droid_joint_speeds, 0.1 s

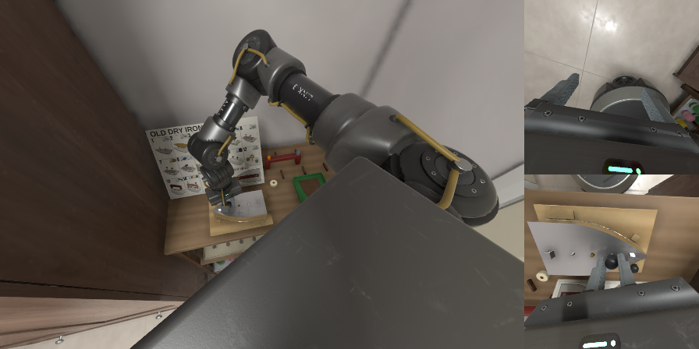R joints 93 14 -131 112 -51 -10 -164, 423 -147 896, 0 0 -100, 22 97 0, 22. L joints -1 4 128 37 2 -41 119, -58 452 487, 0 0 -100, 93 -36 0, 110. Torso joints 842. Base. Head -40 55. Camera 105 -46 1527, 44 -37 -82, -64 -77 0

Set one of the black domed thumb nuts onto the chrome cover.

[-0.04, -0.01, -0.01, -0.04, 0.02, -0.02, -0.02, 0.84, 0.00, 0.00, 0.00, -0.01, 0.00, 0.00, 0.00, 0.00, 0.000, 0.000, 0.000, 0.00, 0.00, 0.00]
